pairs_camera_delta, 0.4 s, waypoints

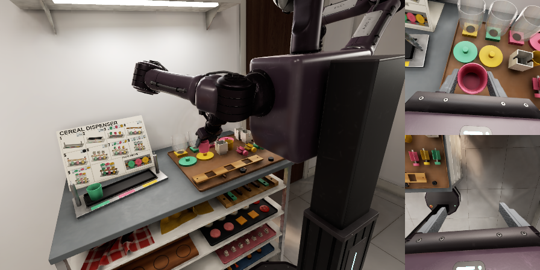R 561 -301 1051, 8 93 36, 85 -25 46, 110. L 3 39 997, -29 53 79, 84 -26 48, 56. Base. Camera 1355, -8 -93 -36

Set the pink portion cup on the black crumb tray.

R: position x=-1 y=+0 z=+0 | L: position x=-130 y=+54 z=-52 rotation rx=-2.2 ry=-19.7 rz=-8.0 grip=-5 | base forward=+0 left=+0 turn_left=+0.0
